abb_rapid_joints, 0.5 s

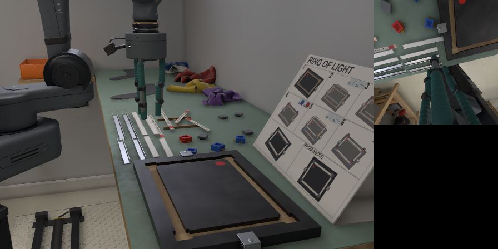R joints 24 28 -13 135 -19 68 -55, 317 -210 130, -1 0 -100, -27 -96 0, 39. Torso joints 717. Base. Camera -425 -749 381, 83 47 -30, 50 -87 0
MoveAbsJ [23.8,28.0,-12.6,135.3,-18.8,67.6,-54.7], vmax, fine, tool0;
g_MoveTo 38.9;
Set_torso [716.6];
Set_base [0.0,0.0,0.0];

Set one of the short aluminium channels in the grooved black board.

MoveAbsJ [-1.8,54.9,-5.1,146.4,-11.3,44.7,-49.7], vmax, fine, tool0;
g_MoveTo 34.9;
Set_base [0.0,-0.1,0.0];
